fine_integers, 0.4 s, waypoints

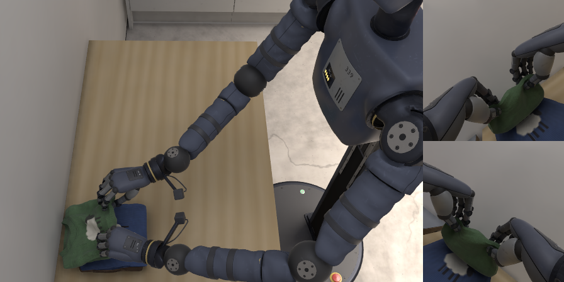R 691 13 122, 61 18 -77, 77 5 63, 5, tips 17 40 123, 21 60 125, 4 60 125, -13 54 122, -28 56 109. L 708 106 123, 50 -39 -77, -70 34 -63, 3, tips 15 -35 126, 21 -53 126, 4 -54 127, -13 -48 121, -28 -49 110. Base. Camera 609 610 1327, -17 -52 -84, -97 24 4
69143,1337,12249,17693,19807,8118,482,1661,4021,12270,2088,6035,12529,410,5972,12544,-1281,5402,12204,-2751,5583,10940,70754,10593,12349,-13937,23623,-9186,290,1533,-3548,12562,2117,-5300,12644,417,-5376,12682,-1289,-4771,12147,-2783,-4934,10967,0,0,0

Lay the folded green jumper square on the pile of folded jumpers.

66262,1999,9415,17553,19693,8246,0,1856,6231,11253,2055,4460,11920,431,5253,12232,-1276,5364,12193,-2743,5579,10941,67911,11225,9595,-13811,23479,-9352,0,1622,-5403,11968,2000,-4129,12217,454,-4748,12373,-1274,-4809,12163,-2775,-4969,10965,0,0,3
